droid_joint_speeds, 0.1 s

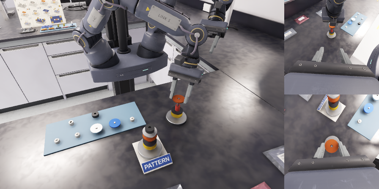R joints -33 62 6 65 -45 73 -71, 552 45 116, 22 -30 -93, -80 -60 1, 45. L joints 15 2 -9 118 39 51 -107, 416 236 219, 43 -61 -67, -82 -57 0, 53. Torso joints 535. Base. Camera 961 -252 528, -73 27 -63, 37 93 -3

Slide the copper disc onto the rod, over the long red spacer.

[0.03, 0.10, -0.04, 0.11, -0.04, -0.19, 0.11, 0.67, 0.00, 0.00, 0.00, 0.00, 0.00, 0.00, 0.00, 0.52, -0.001, 0.000, 0.000, 0.00]
